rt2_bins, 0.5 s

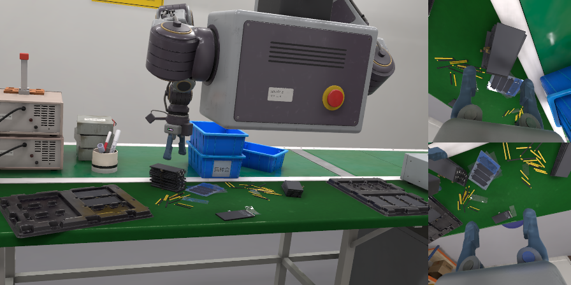R 364 -52 238, 0 0 -100, 0 -100 0, 72. L 465 84 104, -1 0 -100, 70 -71 0, 72. Base. Camera -827 439 439, 92 -34 -21, -32 -94 10

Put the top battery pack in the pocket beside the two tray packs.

0 128 128 128 128 128 128 0 128 129 109 128 128 126 35 128 128 128
